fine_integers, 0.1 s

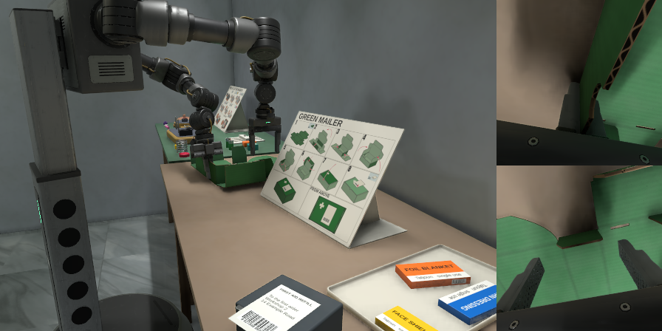R 563 -178 887, -1 0 -100, -99 16 1, 90. L 382 -79 800, -3 -27 -96, 99 -16 1, 2. Base. Camera -247 -1273 1200, 54 80 -26, 83 -56 -2
56290,-17789,88731,20333,-23905,-94,8964,38244,-7866,80026,22405,19025,-3032,237,0,0,0

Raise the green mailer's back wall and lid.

56201,-17893,85825,20324,-23891,-106,8964,38216,-7755,79311,22402,19077,-3153,0,-1,0,3
